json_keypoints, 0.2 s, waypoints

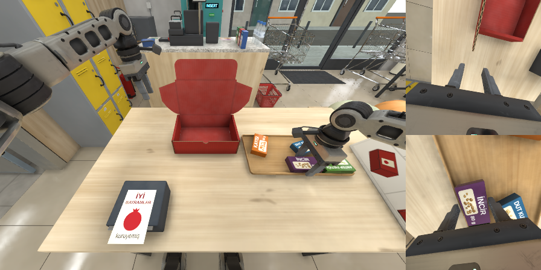R 387 -360 29, 0 0 -100, 100 -3 0, 66. L 602 210 185, 0 -13 -99, -100 1 0, 40. Base. Head 0 45. Camera 121 0 439, 71 0 -71, 0 -100 0
{"right": {"points": [386.6, -359.8, 149.2, 343.6, -358.5, 29.2, 429.8, -360.9, 29.3]}, "left": {"points": [601.8, 225.5, 303.8, 571.5, 210.1, 184.9, 631.8, 209.8, 184.9]}, "base": [0.0, 0.0, 0.000], "head": [-0.001, 0.787]}

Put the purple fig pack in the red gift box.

{"right": {"points": [386.6, -359.8, 149.8, 347.4, -358.5, 29.9, 425.6, -360.8, 29.8]}, "left": {"points": [600.2, 226.0, 303.8, 570.8, 209.9, 184.7, 631.1, 209.8, 185.1]}, "base": [0.1, 0.1, 0.000], "head": [-0.009, 0.785]}
